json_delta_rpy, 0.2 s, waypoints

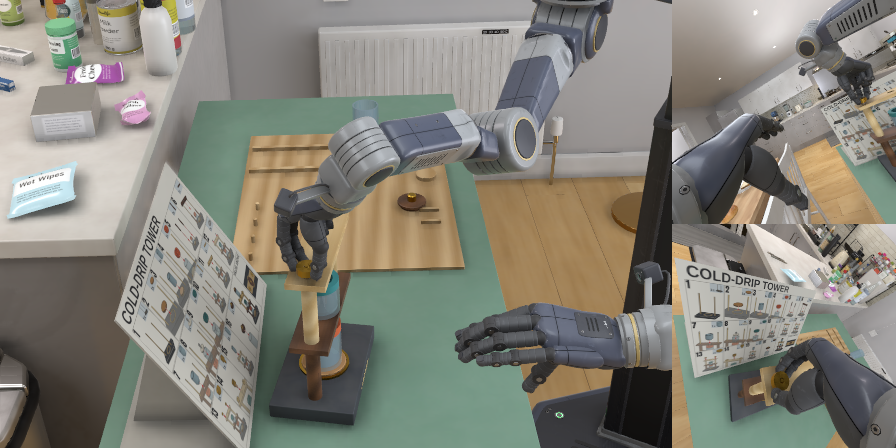R 633 -380 272, 2 3 -100, -34 -94 -4, 22, tips 16 28 124, 24 65 126, 6 66 125, -10 43 56, -22 41 51. L 712 -67 289, 26 -68 -69, -43 56 -71, 96, tips 15 12 123, 21 -106 124, 4 -106 125, -13 -107 122, -28 -104 102. Base. Camera 1501 203 1013, -72 -44 -54, -50 86 -3

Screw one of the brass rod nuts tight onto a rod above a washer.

{"right": {"position": {"x": -0.4, "y": 0.4, "z": -0.1}, "rotation": {"roll": 0.2, "pitch": 0.1, "yaw": 35.1}, "grip": 0.33, "thumb": {"thumb_x": -0.8, "thumb_y": -5.2, "thumb_z": 0.1}, "index": {"index_x": 0.3, "index_y": 5.1, "index_z": 0.2}, "middle": {"middle_x": -0.1, "middle_y": 5.5, "middle_z": 0.2}, "ring": {"ring_x": -0.1, "ring_y": 0.3, "ring_z": -0.2}, "little": {"little_x": 0.7, "little_y": -0.8, "little_z": 0.7}}, "left": {"position": {"x": -0.8, "y": 0.6, "z": 0.3}}, "base": {"forward": 0.1, "left": 0.1, "turn_left": 0.0}}
